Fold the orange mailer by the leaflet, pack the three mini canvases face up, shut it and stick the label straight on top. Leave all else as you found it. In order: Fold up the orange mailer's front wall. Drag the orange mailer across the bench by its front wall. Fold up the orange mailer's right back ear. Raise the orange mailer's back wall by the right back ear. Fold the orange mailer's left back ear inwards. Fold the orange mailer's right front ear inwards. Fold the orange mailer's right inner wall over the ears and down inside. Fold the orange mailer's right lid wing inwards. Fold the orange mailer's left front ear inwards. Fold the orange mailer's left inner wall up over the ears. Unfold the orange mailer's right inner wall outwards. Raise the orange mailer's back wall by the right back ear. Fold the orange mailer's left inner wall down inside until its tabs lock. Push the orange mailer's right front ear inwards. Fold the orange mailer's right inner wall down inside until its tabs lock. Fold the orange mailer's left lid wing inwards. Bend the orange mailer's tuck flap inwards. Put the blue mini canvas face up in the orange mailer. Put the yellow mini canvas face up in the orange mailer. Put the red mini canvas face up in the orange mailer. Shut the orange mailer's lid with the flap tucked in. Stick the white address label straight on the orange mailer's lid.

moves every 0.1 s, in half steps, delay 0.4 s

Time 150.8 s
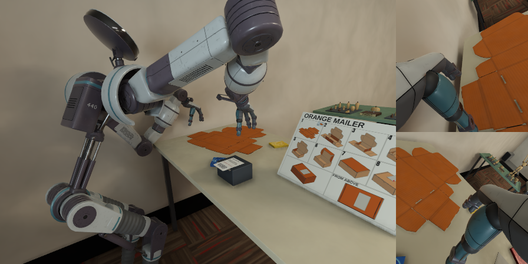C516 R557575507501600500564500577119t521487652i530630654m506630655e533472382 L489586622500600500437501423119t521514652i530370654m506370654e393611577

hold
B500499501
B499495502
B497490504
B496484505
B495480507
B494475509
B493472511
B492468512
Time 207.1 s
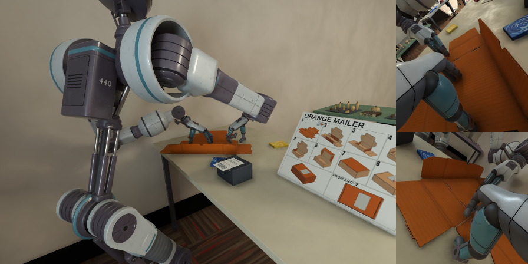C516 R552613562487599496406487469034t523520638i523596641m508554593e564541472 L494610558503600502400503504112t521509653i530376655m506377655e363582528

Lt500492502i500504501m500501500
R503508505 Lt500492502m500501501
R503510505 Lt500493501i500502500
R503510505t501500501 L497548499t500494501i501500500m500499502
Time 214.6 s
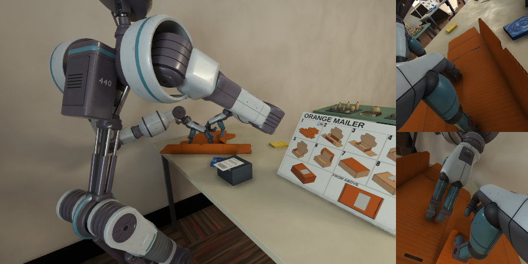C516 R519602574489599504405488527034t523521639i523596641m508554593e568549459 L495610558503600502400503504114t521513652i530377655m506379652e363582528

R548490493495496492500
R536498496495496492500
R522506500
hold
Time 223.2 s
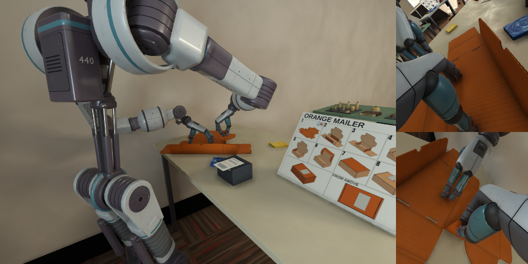C516 R536600569511599507403509521000t521549653i525565654m506566654e558522457 L495610558503600502400503504115t522513652i530377655m506380652e364559519

hold
R499502496503504498500
R493500483507506493500
R491500475509508492500e535498448
R489502472507508493500
R490506471506508494500
R488508467507510496500
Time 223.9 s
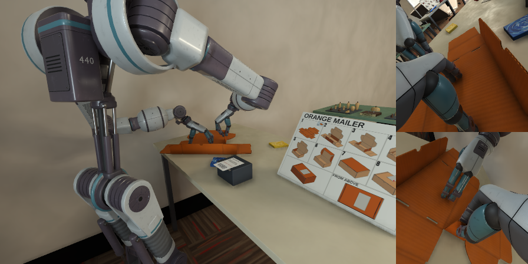C516 R536599569512599508403510523000t520548653i525565654m506566654e559522455 L495610558503600502400503504115t522514652i530377655m507380652e364559519

R490512466508512497500
R490516466506512498500
R492522469506512501500
R492526469506512501500
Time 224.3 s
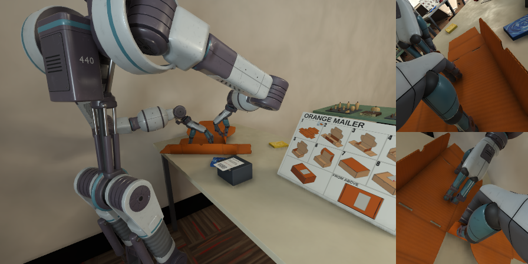C516 R534599564519597515405514528000t519548653i525565654m506566654e565522446 L495610558503600501400503505115t522514652i530377655m507380652e364559519

R493530471507514503500
R494534473508514505500
R496538476507512507500
R499540479508512509500t508531486i504479490m501490495
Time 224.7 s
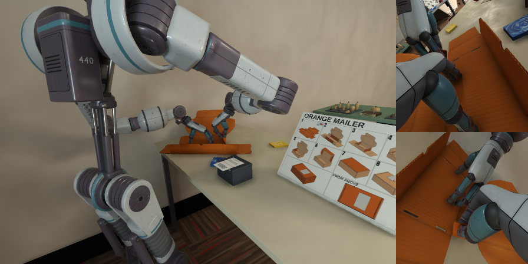C516 R532599558522595520408513537000t518548653i525565654m506566654e569524436 L495610558503600502400503505115t522514652i530377655m507380652e364559519

R499544484511512510500
R500544486509510511500
R503536493504506507500i503480491
hold
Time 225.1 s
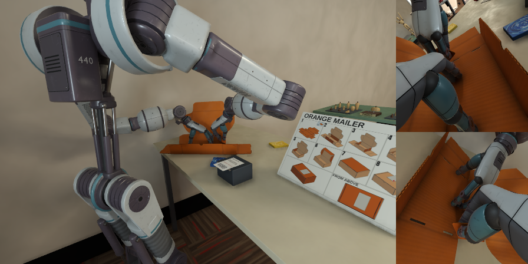C516 R530603553522594526411508545000t518549653i525565654m506566654e571527426 L495610558503600502400503504115t521513652i530377655m506380652e364559519

hold
hold
R502520503
Ri491481490
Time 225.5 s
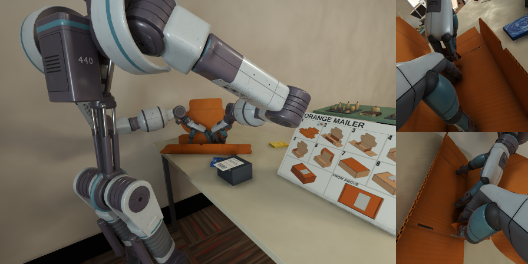C516 R529606551519593532414500551000t520549653i533565654m506566653e571531418 L495610558503600502400503504115t521513652i529377655m506380652e364559519

R502526503
R503530505
R506532506t508531487i500481491
R508534509t507531487
R508534509 L496556501
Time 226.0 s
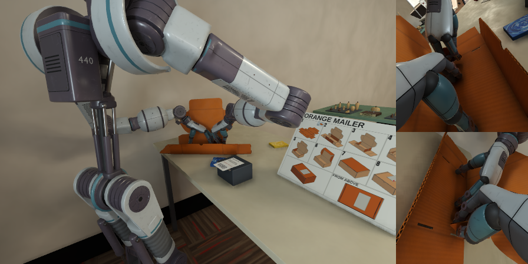C516 R529606551519593532414500551000t520548653i536564654m506566653e571531418 L495610558503600502400503504115t521513652i530377655m506380652e364559519

R509532511
R510532512
R510534512
R510536512 L496558501
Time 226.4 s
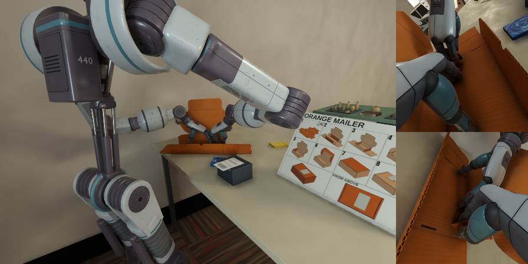C516 R528608550519593532414500551000t518548652i526565654m506565653e570532418 L495610558503600502400503504115t521513652i530376655m506379652e364559519

hold
hold
R510536512 L494538499
R510540512 L495514496t501496501i500498500m500496502
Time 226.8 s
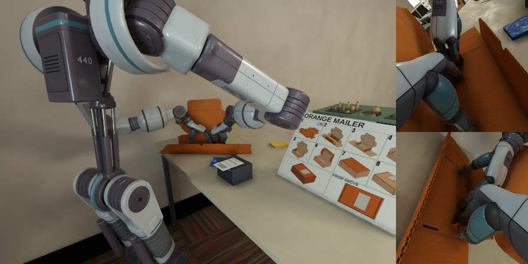C516 R528609550519593532414500551000t518548652i526565654m506565653e570533418 L495610558503600502400503504115t521513652i530376655m506379652e364559519

L496480493t501499501i500497500m501495502
L499446491t501496501i500502500m501505501
R509536506 L499418496497496502500t500493500i500508500m500510500
L490420492494488499500t500489500i500511500m500512500
